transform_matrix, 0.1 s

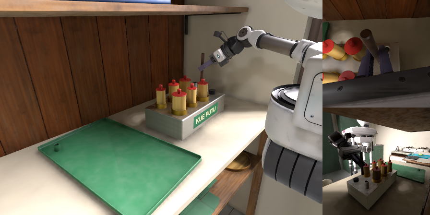R 803 -353 211, 72 34 -61, 43 -90 0, 13. Base. Camera 154 345 420, 75 -53 -40, -59 -81 -3
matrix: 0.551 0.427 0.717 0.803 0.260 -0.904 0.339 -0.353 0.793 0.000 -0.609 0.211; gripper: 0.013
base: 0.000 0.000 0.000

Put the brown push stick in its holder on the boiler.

matrix: 0.551 0.428 0.716 0.828 0.261 -0.904 0.340 -0.354 0.793 0.000 -0.609 0.211; gripper: 0.000
